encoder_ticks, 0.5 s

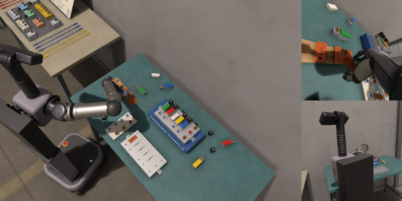R joints 115 61 43 120 -125 -82 126, 450 -282 902, -1 0 -100, 48 -88 0, 13, tips 14 21 91, 15 55 92, 6 38 53, -8 35 48. Torso joints 798. Base. Camera -220 -848 2323, 45 24 -86, 52 -85 4
3352,2742,2535,3408,622,1116,3478,13,14,21,91,15,55,92,6,38,53,-8,35,48,798,0,0,2048

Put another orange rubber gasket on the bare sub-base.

3469,3294,2528,3538,473,1312,2707,0,15,25,89,15,51,90,6,37,53,-8,36,47,799,0,0,2048
